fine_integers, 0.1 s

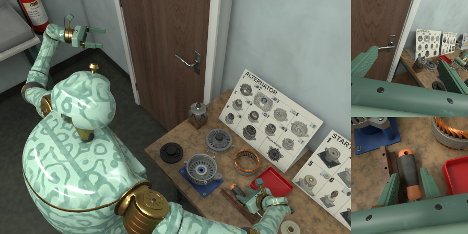R 463 -287 40, 4 70 -72, 100 -6 0, 40. L 383 566 408, 77 -62 -15, -61 -78 12, 110. Base. Camera -71 -521 1283, 38 47 -80, 76 -65 -3
46286,-28734,3978,-18301,-17206,-7402,4021,38339,56617,40767,19776,-5736,16299,11000,0,0,0

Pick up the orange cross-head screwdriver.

46434,-28066,2843,-18313,-17221,-7409,4021,38311,56620,40782,19771,-5742,16307,11000,-2,8,0
